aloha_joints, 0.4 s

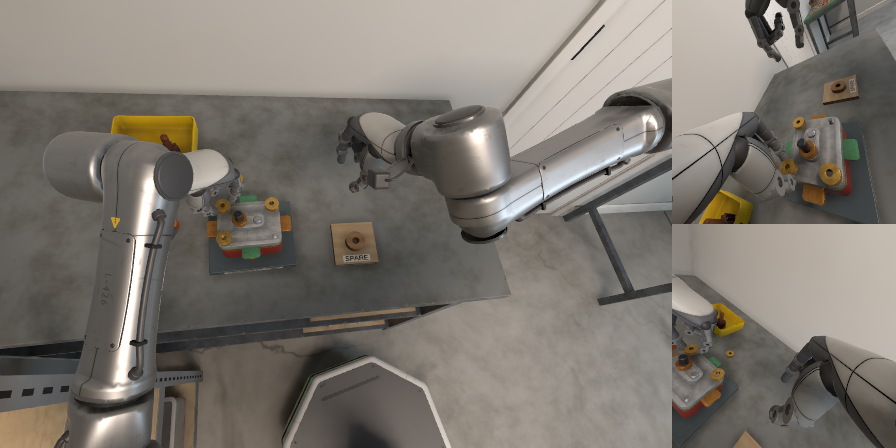R joints 67 36 -87 119 26 -79 109, 581 25 1048, 3 17 -99, 100 2 3, 23, tips 14 24 134, 16 78 136, 7 47 80, -11 44 71. L joints 24 28 -12 100 58 -84 -36, 621 236 958, 0 0 -100, -44 90 0, 9, tips 16 -33 133, 18 -69 135, 7 -48 68, -11 -46 60. Torso joints 886. Base. Camera 329 208 1506, 33 -26 -91, -33 -93 15
[0.410, 0.492, -0.217, 1.741, 1.009, -1.469, -0.632, 0.09, 0.016, -0.033, 0.133, 0.018, -0.069, 0.135, 0.007, -0.048, 0.068, -0.011, -0.046, 0.060, 1.175, 0.627, -1.523, 2.072, 0.446, -1.372, 1.894, 0.22, 0.014, 0.024, 0.134, 0.016, 0.078, 0.136, 0.007, 0.047, 0.080, -0.011, 0.044, 0.071, 0.886, 0.000, 0.000, 0.000]

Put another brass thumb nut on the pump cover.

[0.444, 0.513, -0.231, 1.696, 1.096, -1.497, -0.747, 0.00, 0.018, -0.052, 0.128, 0.020, -0.050, 0.129, 0.007, -0.048, 0.067, -0.011, -0.046, 0.061, 1.175, 0.627, -1.523, 2.073, 0.446, -1.372, 1.894, 0.22, 0.014, 0.024, 0.134, 0.016, 0.078, 0.136, 0.007, 0.047, 0.079, -0.011, 0.044, 0.071, 0.886, 0.000, 0.000, 0.000]
